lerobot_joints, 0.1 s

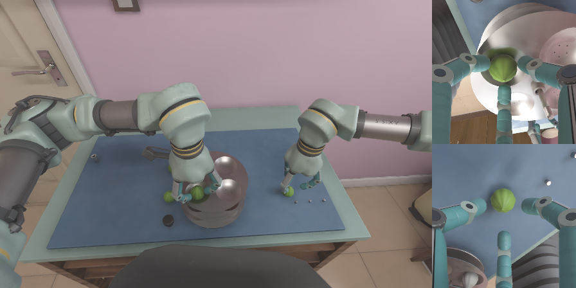R joints 88 42 -102 109 -124 93 25, 469 -197 74, 1 0 -100, -97 -26 -1, 46, tips 0 -31 146, 27 16 147, -27 16 147. L joints 81 26 -77 126 -139 126 77, 378 71 158, 4 -3 -100, 92 40 3, 37, tips 0 27 147, 24 -13 146, -23 -13 147. Torso joints 363. Base. Camera 107 5 598, 69 5 -72, 7 -100 0
{"right_j1.pos": 88.3, "right_j2.pos": 41.6, "right_j3.pos": -101.8, "right_j4.pos": 108.8, "right_j5.pos": -123.9, "right_j6.pos": 93.1, "right_j7.pos": 25.2, "right_grip.pos": 33, "right_thumb_x.pos": 0.0, "right_thumb_y.pos": -31.4, "right_thumb_z.pos": 146.3, "right_index_x.pos": 26.8, "right_index_y.pos": 15.8, "right_index_z.pos": 146.8, "right_middle_x.pos": -26.8, "right_middle_y.pos": 15.5, "right_middle_z.pos": 146.8, "left_j1.pos": 80.5, "left_j2.pos": 26.1, "left_j3.pos": -76.6, "left_j4.pos": 126.4, "left_j5.pos": -139.0, "left_j6.pos": 126.4, "left_j7.pos": 77.3, "left_grip.pos": 26, "left_thumb_x.pos": 0.0, "left_thumb_y.pos": 26.6, "left_thumb_z.pos": 146.7, "left_index_x.pos": 23.7, "left_index_y.pos": -13.0, "left_index_z.pos": 146.5, "left_middle_x.pos": -23.3, "left_middle_y.pos": -12.6, "left_middle_z.pos": 146.5, "t1.pos": 362.8, "forward.pos": 0.0, "left.pos": 0.0, "turn_left.pos": 0.0}

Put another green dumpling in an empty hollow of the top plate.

{"right_j1.pos": 88.3, "right_j2.pos": 41.6, "right_j3.pos": -101.8, "right_j4.pos": 108.8, "right_j5.pos": -123.9, "right_j6.pos": 93.2, "right_j7.pos": 25.2, "right_grip.pos": 32, "right_thumb_x.pos": 0.0, "right_thumb_y.pos": -31.5, "right_thumb_z.pos": 146.8, "right_index_x.pos": 26.8, "right_index_y.pos": 15.6, "right_index_z.pos": 146.7, "right_middle_x.pos": -26.9, "right_middle_y.pos": 15.7, "right_middle_z.pos": 146.8, "left_j1.pos": 84.3, "left_j2.pos": 29.1, "left_j3.pos": -76.1, "left_j4.pos": 122.1, "left_j5.pos": -134.8, "left_j6.pos": 125.2, "left_j7.pos": 67.9, "left_grip.pos": 32, "left_thumb_x.pos": 0.0, "left_thumb_y.pos": 31.4, "left_thumb_z.pos": 146.6, "left_index_x.pos": 26.9, "left_index_y.pos": -15.0, "left_index_z.pos": 146.5, "left_middle_x.pos": -26.5, "left_middle_y.pos": -14.9, "left_middle_z.pos": 146.5, "t1.pos": 362.8, "forward.pos": 0.2, "left.pos": 0.0, "turn_left.pos": 0.0}
